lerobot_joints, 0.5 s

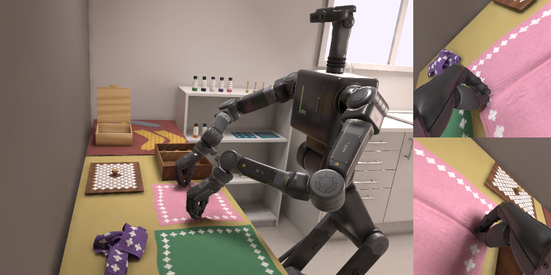R joints 57 34 -82 95 25 -66 73, 513 -126 16, 0 1 -100, 100 -3 0, 0, tips 14 41 125, 23 50 125, 7 52 125, -10 40 63, -21 39 57. L joints 41 29 -59 93 19 -70 54, 518 120 15, 0 0 -100, -100 3 0, 0, tips 16 -39 125, 25 -49 125, 6 -49 125, -9 -40 61, -20 -39 55. Torso joints 343. Base. Camera 788 1104 587, -27 -92 -28, -96 25 7
{"right_j1.pos": 56.6, "right_j2.pos": 34.2, "right_j3.pos": -82.1, "right_j4.pos": 95.0, "right_j5.pos": 25.4, "right_j6.pos": -66.3, "right_j7.pos": 73.2, "right_grip.pos": 0, "right_thumb_x.pos": 14.3, "right_thumb_y.pos": 40.7, "right_thumb_z.pos": 124.8, "right_index_x.pos": 23.0, "right_index_y.pos": 49.8, "right_index_z.pos": 125.4, "right_middle_x.pos": 7.1, "right_middle_y.pos": 51.7, "right_middle_z.pos": 125.4, "right_ring_x.pos": -9.7, "right_ring_y.pos": 40.4, "right_ring_z.pos": 62.6, "right_little_x.pos": -21.0, "right_little_y.pos": 39.0, "right_little_z.pos": 56.6, "left_j1.pos": 41.3, "left_j2.pos": 28.8, "left_j3.pos": -59.1, "left_j4.pos": 93.3, "left_j5.pos": 19.3, "left_j6.pos": -69.9, "left_j7.pos": 54.2, "left_grip.pos": 0, "left_thumb_x.pos": 15.7, "left_thumb_y.pos": -38.9, "left_thumb_z.pos": 125.2, "left_index_x.pos": 24.8, "left_index_y.pos": -49.3, "left_index_z.pos": 125.4, "left_middle_x.pos": 5.6, "left_middle_y.pos": -49.2, "left_middle_z.pos": 125.2, "left_ring_x.pos": -9.3, "left_ring_y.pos": -39.8, "left_ring_z.pos": 60.5, "left_little_x.pos": -20.4, "left_little_y.pos": -39.3, "left_little_z.pos": 54.8, "t1.pos": 343.2, "forward.pos": 0.0, "left.pos": 0.0, "turn_left.pos": 0.0}

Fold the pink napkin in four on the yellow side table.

{"right_j1.pos": 62.7, "right_j2.pos": 35.1, "right_j3.pos": -78.8, "right_j4.pos": 98.0, "right_j5.pos": 32.7, "right_j6.pos": -72.0, "right_j7.pos": 68.4, "right_grip.pos": 0, "right_thumb_x.pos": 16.5, "right_thumb_y.pos": 60.7, "right_thumb_z.pos": 116.7, "right_index_x.pos": 20.8, "right_index_y.pos": 40.2, "right_index_z.pos": 121.4, "right_middle_x.pos": 5.8, "right_middle_y.pos": 42.8, "right_middle_z.pos": 120.5, "right_ring_x.pos": -9.6, "right_ring_y.pos": 40.9, "right_ring_z.pos": 57.3, "right_little_x.pos": -20.6, "right_little_y.pos": 40.0, "right_little_z.pos": 52.2, "left_j1.pos": 47.7, "left_j2.pos": 29.1, "left_j3.pos": -57.0, "left_j4.pos": 96.4, "left_j5.pos": 25.3, "left_j6.pos": -77.5, "left_j7.pos": 52.0, "left_grip.pos": 0, "left_thumb_x.pos": 16.8, "left_thumb_y.pos": -58.6, "left_thumb_z.pos": 117.7, "left_index_x.pos": 21.3, "left_index_y.pos": -41.0, "left_index_z.pos": 121.8, "left_middle_x.pos": 5.4, "left_middle_y.pos": -41.7, "left_middle_z.pos": 121.3, "left_ring_x.pos": -9.5, "left_ring_y.pos": -40.7, "left_ring_z.pos": 57.2, "left_little_x.pos": -20.7, "left_little_y.pos": -39.9, "left_little_z.pos": 52.2, "t1.pos": 343.6, "forward.pos": 0.1, "left.pos": 0.0, "turn_left.pos": 0.0}
